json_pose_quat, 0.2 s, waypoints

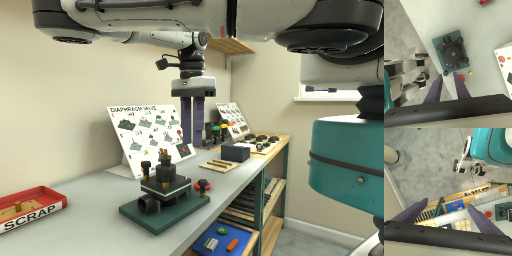R 322 -280 1149, 0 0 -100, 0 100 0, 128. L 408 177 1002, 0 0 -100, 99 15 0, 34. Base. Camera -71 461 1113, 85 -51 -13, -51 -86 0
{"right": {"position": [0.322, -0.280, 1.149], "rotation": [0.000, 0.000, -1.000, 0.000], "gripper": 0.128}, "left": {"position": [0.408, 0.177, 1.002], "rotation": [0.001, 0.651, 0.759, 0.001], "gripper": 0.034}, "base": [0.000, 0.000, 0.000]}

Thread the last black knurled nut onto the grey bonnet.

{"right": {"position": [0.322, -0.280, 1.150]}, "left": {"position": [0.400, 0.154, 0.971], "rotation": [0.001, 0.539, 0.842, 0.001]}}
